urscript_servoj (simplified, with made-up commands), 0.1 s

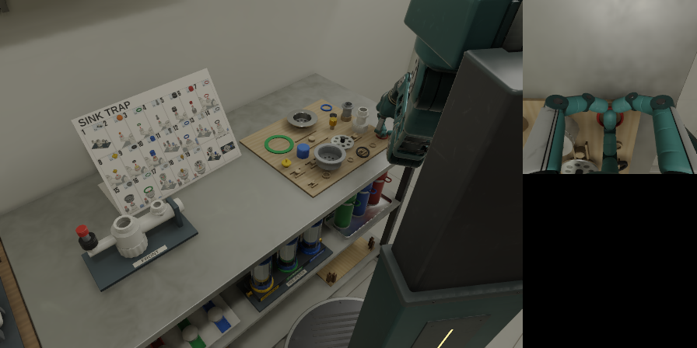R joints 24 27 78 19 -70 151, 561 -175 6, 0 0 -100, -100 -8 0, 6, tips 0 -12 136, 11 6 136, -8 5 136. Torso joints 654. Base. Camera -426 358 783, 73 -7 -68, -11 -99 -2
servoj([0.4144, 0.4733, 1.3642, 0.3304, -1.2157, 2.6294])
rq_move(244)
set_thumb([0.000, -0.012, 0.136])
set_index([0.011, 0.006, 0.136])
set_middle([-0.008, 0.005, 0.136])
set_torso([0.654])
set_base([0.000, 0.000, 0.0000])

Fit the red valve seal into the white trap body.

servoj([0.4146, 0.4733, 1.3662, 0.3294, -1.2203, 2.6309])
rq_move(255)
set_thumb([0.000, -0.010, 0.134])
set_index([0.006, 0.004, 0.133])
set_middle([-0.005, 0.003, 0.133])
set_base([0.000, 0.000, 0.0002])
